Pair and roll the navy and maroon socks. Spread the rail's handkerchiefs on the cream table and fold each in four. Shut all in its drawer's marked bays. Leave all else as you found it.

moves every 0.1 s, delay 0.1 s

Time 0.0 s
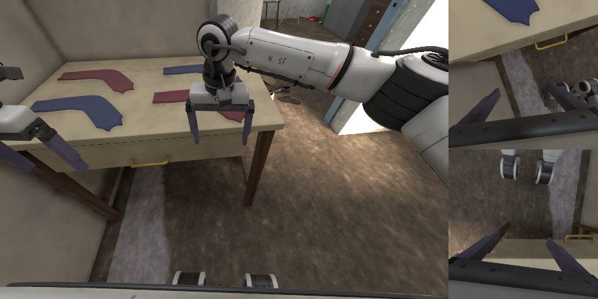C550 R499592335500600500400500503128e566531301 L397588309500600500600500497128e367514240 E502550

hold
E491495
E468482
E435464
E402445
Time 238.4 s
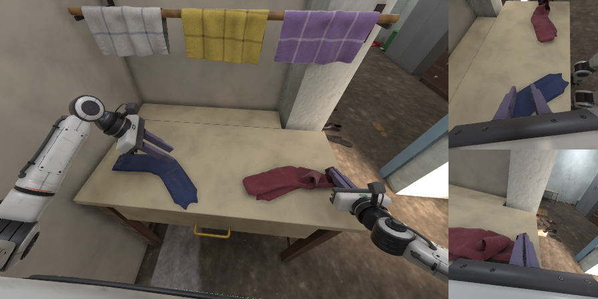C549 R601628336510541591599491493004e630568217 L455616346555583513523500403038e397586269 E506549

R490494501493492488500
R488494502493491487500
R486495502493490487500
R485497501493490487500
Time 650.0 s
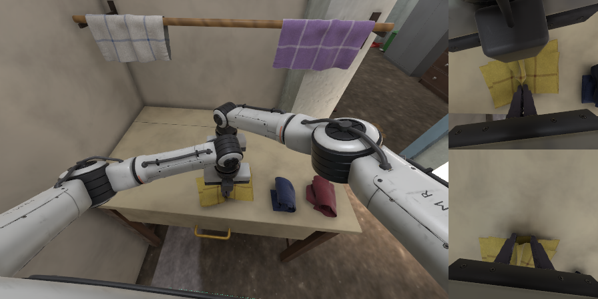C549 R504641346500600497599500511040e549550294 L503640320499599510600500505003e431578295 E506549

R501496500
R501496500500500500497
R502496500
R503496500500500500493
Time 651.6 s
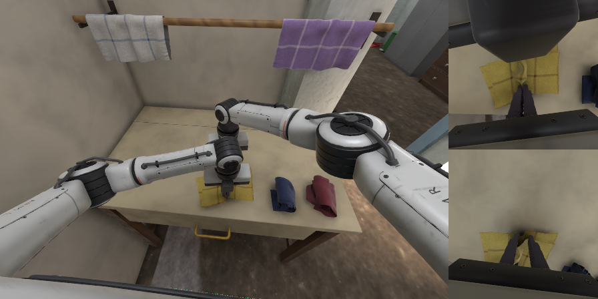C549 R505639343501600491600500509027e550548294 L503640320499599512600500505003e431578295 E506549

hold
hold
hold
R500501501
R499503502
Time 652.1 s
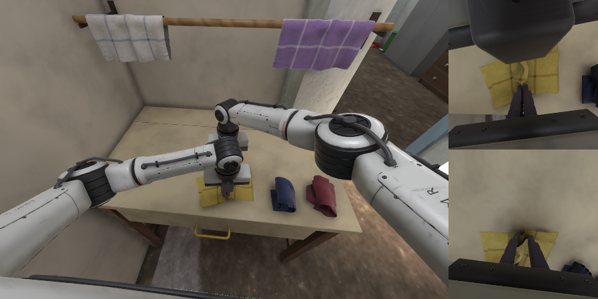C549 R505639343501599490600500508027e550548294 L503640320499599512600500505003e431578295 E506549

R499504501
R499505502500501500500
R499505502
R499504501
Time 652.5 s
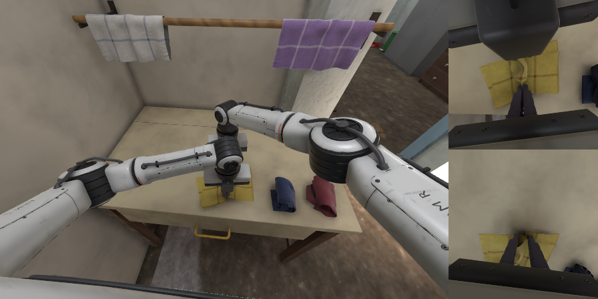C549 R505640343501599490600500508027e547550294 L503640320499599512600500505003e431578295 E506549

R500502501
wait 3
R500500500500500500490
R500500500500500500490
R500500500500500500490
hold
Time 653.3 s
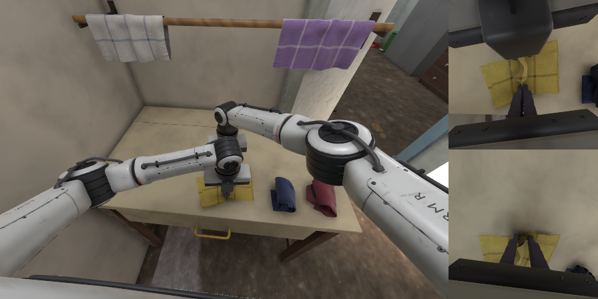C549 R505641344501599490600500507027e546551293 L503640320499599512600500505003e431578295 E506549

hold
R500500500500500500492
R500500500500500500492
R500500500500500500495
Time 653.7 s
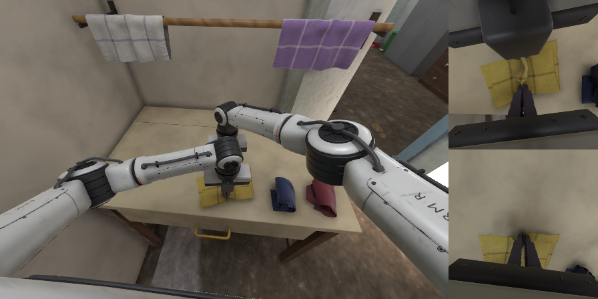C549 R505641344501599490600500507008e546551293 L503640320499599512600500505003e431578295 E506549

hold
hold
hold
hold
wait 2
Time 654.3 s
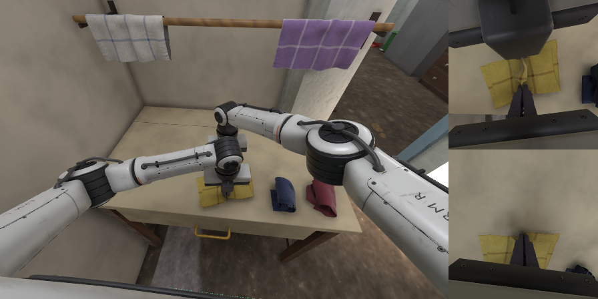C549 R505641344501599490600500507002e546551293 L503640320499599512600500505003e431578295 E506549

R499495501 L499495500500501500500
R499489501500501500500 L499490500
R500484501500502500500 L500486500500502499500
R500483500499503500500 L501485500
